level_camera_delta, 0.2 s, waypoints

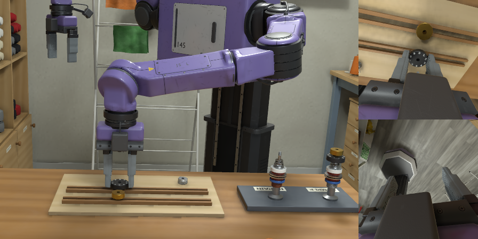R -349 201 1490, 0 100 0, -74 0 68, 94. L -106 386 963, 0 100 0, -100 0 -8, 37. Base. Camera 420, 1 25 97, 100 -5 0

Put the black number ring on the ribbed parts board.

R500500500 L500503499500500500490 B500500500
